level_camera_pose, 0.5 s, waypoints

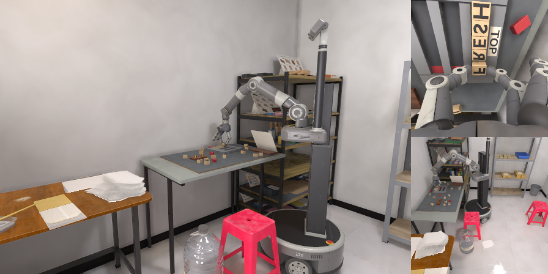R 169 419 2199, -5 100 5, -68 -7 73, 29, tips 0 -28 176, 30 110 168, 0 25 178, -30 110 168. Base. Camera 491, 0 17 99, 100 1 0
R542605800495600505432493573029t500500500i500500500m500500500r500500500 B500500500

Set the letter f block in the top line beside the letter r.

R542609799495600505433493573027t500502499m500498500r500500501
